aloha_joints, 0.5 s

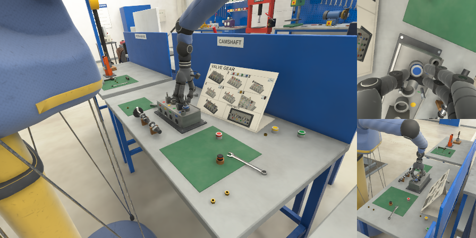R joints 95 31 -123 115 -60 -5 -7, 612 -127 138, -6 2 -100, -100 3 6, 28, tips 0 -26 176, 15 25 178, -15 25 178. Torso joints 882. Camera -130 -714 539, 66 58 -47, 62 -78 -10
[1.665, 0.538, -2.147, 2.008, -1.045, -0.080, -0.129, 0.19, 0.000, -0.026, 0.176, 0.015, 0.025, 0.178, -0.015, 0.025, 0.178, 0.882]

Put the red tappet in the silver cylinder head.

[1.716, 0.677, -2.167, 2.096, -1.071, -0.100, -0.087, 0.22, 0.000, -0.028, 0.176, 0.015, 0.027, 0.178, -0.015, 0.027, 0.178, 0.883]
